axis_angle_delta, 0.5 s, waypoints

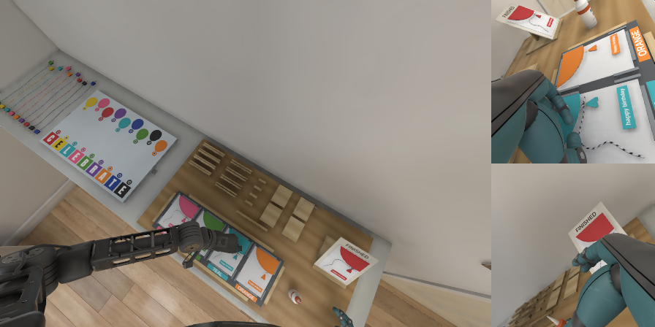R -24 -250 145, 63 76 -13, 77 -64 -1, 96, tips 16 -12 123, 24 106 124, 6 106 126, -10 40 66. L 191 67 35, 0 -2 -100, 9 100 -3, 4, tips 18 -32 106, 18 -61 108, 6 -43 70, -10 -41 62. Base. Head 3 69. Camera 216 3 873, 36 2 -93, 4 -100 0

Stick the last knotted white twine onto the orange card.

right position: 0.1 -0.1 0.0; thumb: 0.0 0.0 0.0; index: 0.0 0.0 0.0; middle: 0.0 0.0 0.0; ring: 0.0 0.0 0.0
left position: 7.9 -13.3 0.2; rotation: -0.05 0.01 -1.00 0.9; gripper: 0.5; thumb: 0.0 0.1 0.1; index: 0.0 -0.1 0.1; middle: -0.1 0.0 0.5; ring: 0.0 0.1 0.4
base: 0.0 0.0 0.0
head: -0.1 0.0
